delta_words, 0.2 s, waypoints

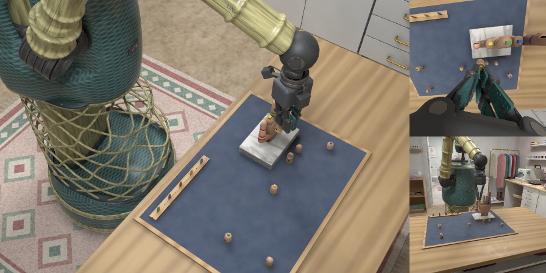R 209 963 803, 1 100 -2, 85 0 53, 5. Camera 1168, 0 79 62, 100 -1 0

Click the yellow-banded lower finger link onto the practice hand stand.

R left 15 up 12 away 18 cw 24 close 4
